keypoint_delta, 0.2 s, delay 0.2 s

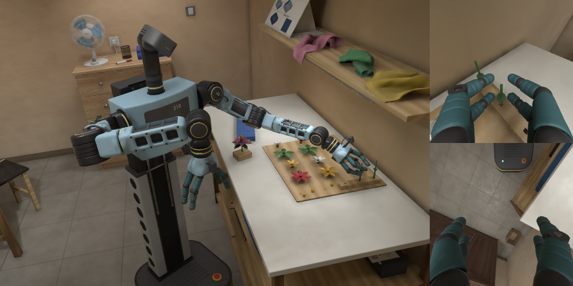R -77 629 845, 0 100 0, 76 0 65, 112, tips 19 -66 131, 19 66 131, -19 66 131, -19 -66 131. L 541 863 1250, 72 50 -49, -56 0 -83, 21, tips 19 18 131, 19 -19 131, -19 -19 131, -19 19 131. Base. Camera 956, -4 48 87, 100 8 0

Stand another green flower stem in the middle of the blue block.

R500500500 L499512500510500513491500486t500490500i500508500m500506500r500492500 B500500500
